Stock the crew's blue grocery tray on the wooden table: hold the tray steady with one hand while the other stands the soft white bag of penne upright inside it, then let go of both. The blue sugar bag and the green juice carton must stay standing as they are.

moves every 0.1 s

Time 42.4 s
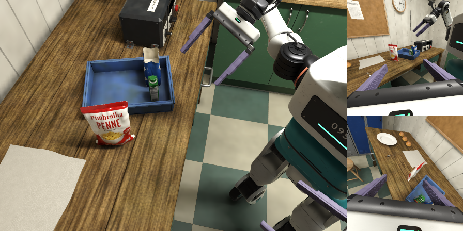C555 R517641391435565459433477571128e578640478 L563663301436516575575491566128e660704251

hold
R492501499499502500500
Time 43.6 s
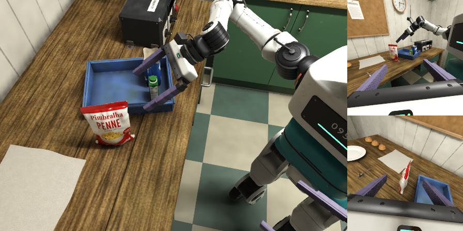C555 R473660383421559481473496596128e547640467 L563663301436516575575491566128e660704251

R480526492494512501500
R489516495497507500500
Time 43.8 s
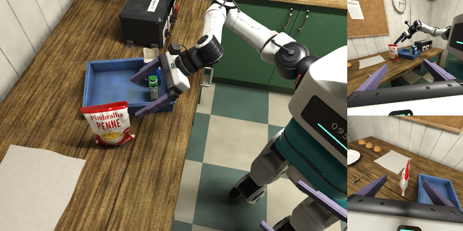C555 R469665381420558485481500598128e541643463 L563663301436516575575491566128e660704251

R496506498499503500500
hold
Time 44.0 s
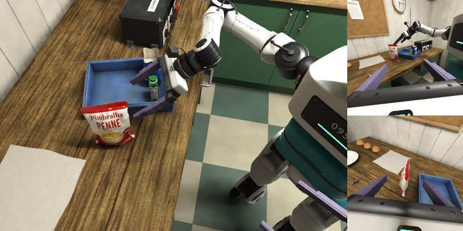C555 R468665381419557486482500598128e540645462 L563663301436516575575492566128e660704251

hold
R499501500500500500460
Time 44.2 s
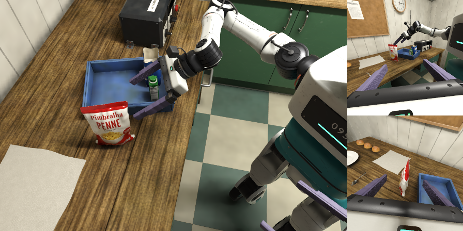C555 R468665381419557486482500598128e540645462 L563663301436516575575492566128e660704251

R493505499500500500460
R486510498500500500460
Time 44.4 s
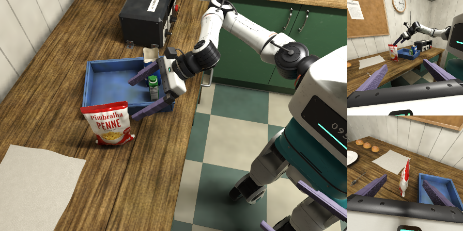C555 R466667381419557486483500598127e539645462 L563663301436516575575492566128e660704251

R476516496
R469522495500500500469
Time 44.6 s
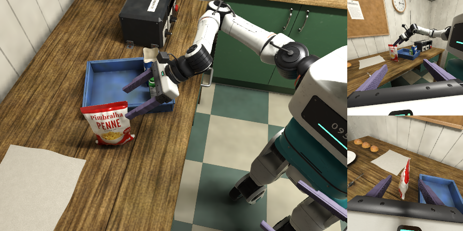C555 R460671380420558486483500598088e538647460 L563663301436516575575492566128e660704251

R466525494
R466524494
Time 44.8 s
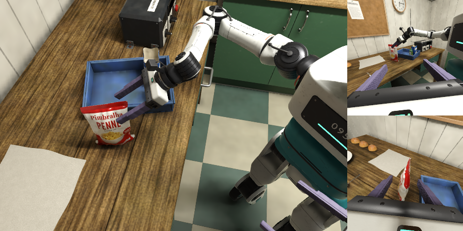C555 R453676379420558486483500598086e535650458 L563663301436516575575492566128e660704251

R471520496
R478515497
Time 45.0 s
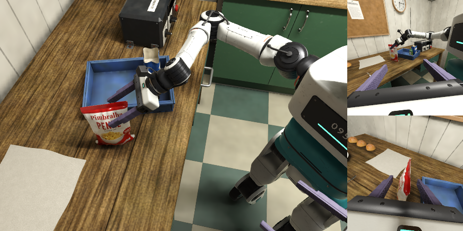C555 R447680378420558486483500598085e533653455 L563663301436516575575491566128e660704251

R485510497e496503496
R490507498
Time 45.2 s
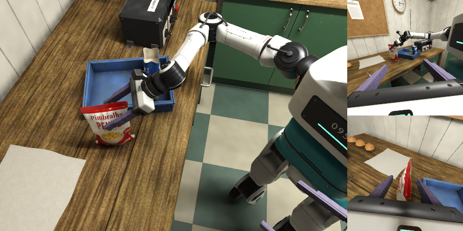C555 R444682378420558486483500598085e532654454 L563663301436516575575492566128e660704251

R494503499
hold
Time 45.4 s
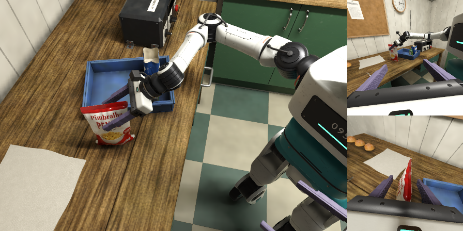C555 R443683377419558486483500598085e531654453 L563663301436516575575492566128e660704251

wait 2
R501500500500500500460
R500500500500500500460
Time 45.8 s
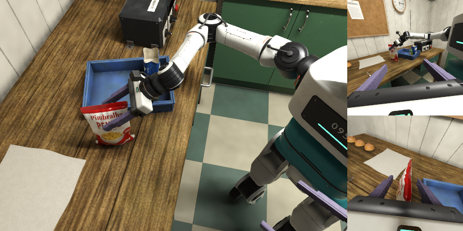C555 R443683377419558486483500598085e531654453 L563663301436516575575491566128e660704251

R500500501500500500460
R500500500500500500460
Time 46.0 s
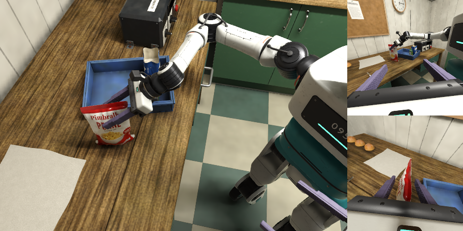C555 R443683377419557486483500598059e531654453 L563663301436516575575491566128e660704251

R500500500500500500460
R500500500500500500460
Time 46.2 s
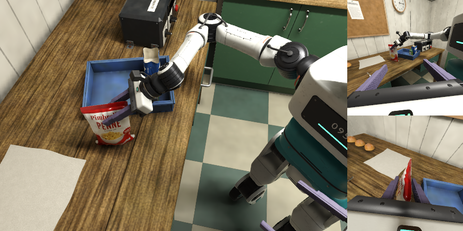C555 R443683377419557486483500598045e531654453 L563663301436516575575491566128e660704251

R500500500500500500460
R500500499500499500470
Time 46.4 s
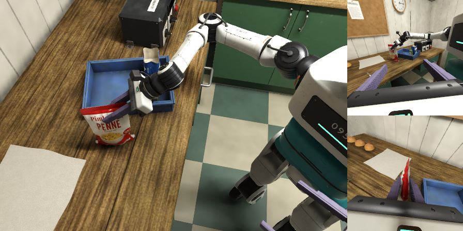C555 R443683377419557486483500598029e531654453 L563663301436516575575492566128e660704251

hold
R500500500500500500500
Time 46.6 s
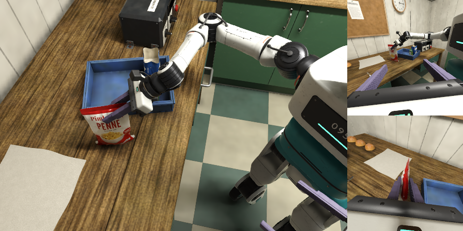C555 R443683377420557485482500598026e531654453 L563663301436516575575492566128e660704251

R500498500
R500493500
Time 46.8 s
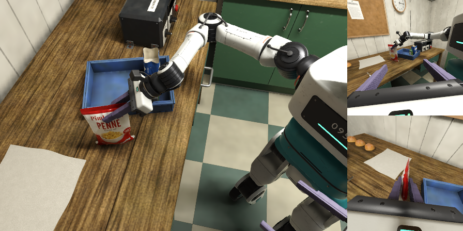C555 R443683377420558485482500598024e531654453 L563663301436516575575491566128e660704251

R500485500
R500477500
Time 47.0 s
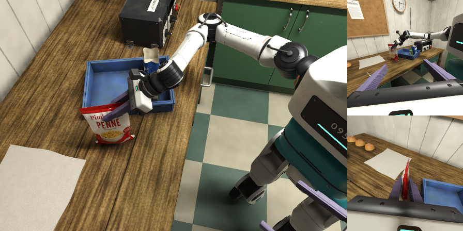C555 R443681377420558486482500598023e531654453 L563663301436516575575491566128e660704251

R501476500
R500480500
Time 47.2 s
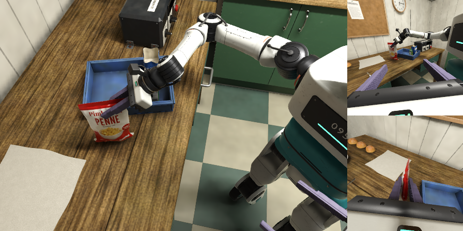C555 R443676377420558485482500598023e530653453 L563663301436516575575491566128e660704251

R500488500
hold
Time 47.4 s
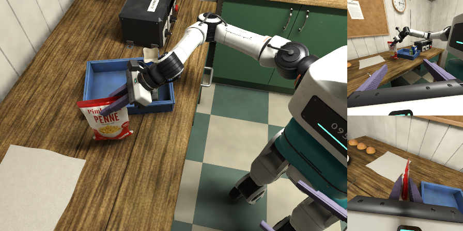C555 R443674377420558485482500598023e530653452 L563663301436516575575491566128e660704251

hold
hold
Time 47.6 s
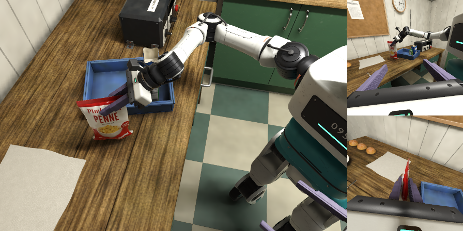C555 R443673377420558485482500598023e530653452 L563663301436516575575491566128e660704251

R504497492
R508496483500501501500
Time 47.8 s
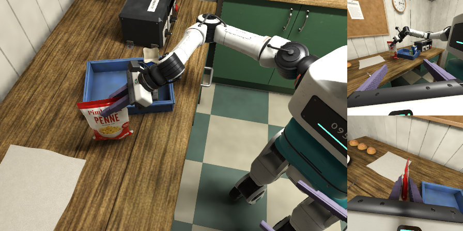C555 R443673376420558485482500598023e529653451 L563663301436516575575492566128e660704251

R513495471
R517495461
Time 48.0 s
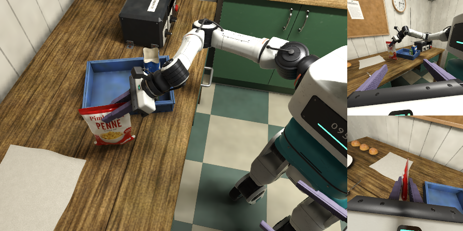C555 R447672368419557486483500599023e526655447 L563663301436516575575491566128e660704251

R519496456499501500500
R519497454
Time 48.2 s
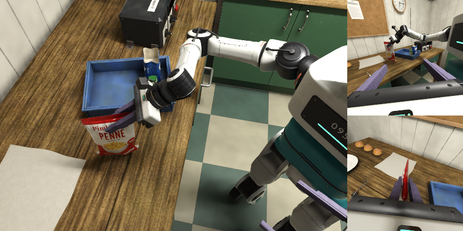C555 R451672358419558487484500599023e521658438 L563663301436516575575491566128e660704251

R520498454500501501500e481505455
R520498454500501501500
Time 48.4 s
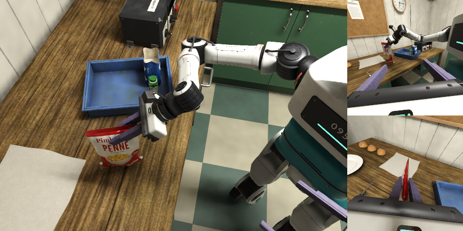C555 R455672348419557488485500599023e517660428 L563663301436517575575491566128e660704251

R520498454e487499454
R521499453499501500500e488487457
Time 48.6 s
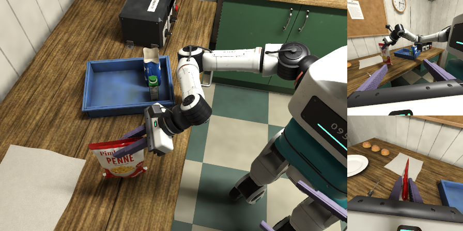C555 R458672340419557488486500599023e514660418 L563663301436517575575491566128e660704251

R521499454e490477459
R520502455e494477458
